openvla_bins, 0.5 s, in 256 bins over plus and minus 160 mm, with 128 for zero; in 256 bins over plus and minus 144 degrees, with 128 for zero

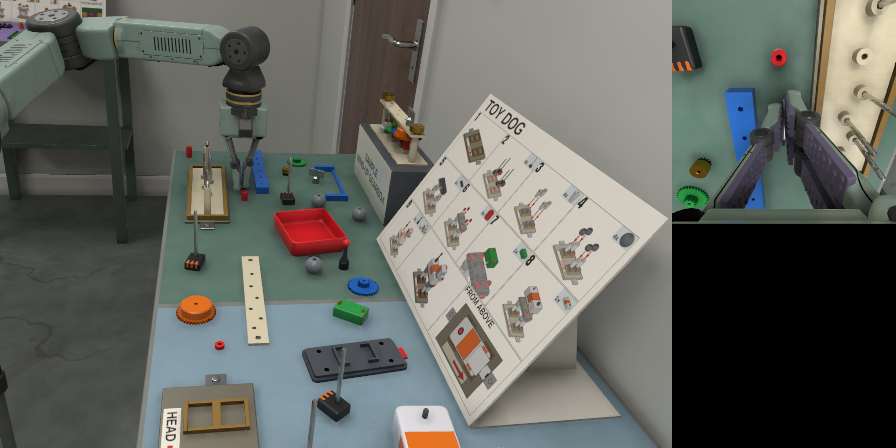R -182 -87 1157, -10 88 46, -98 0 -21, 3. Base. Camera 497, 10 -88 -46

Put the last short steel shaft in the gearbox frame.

135 67 96 128 128 128 0 128 128 128
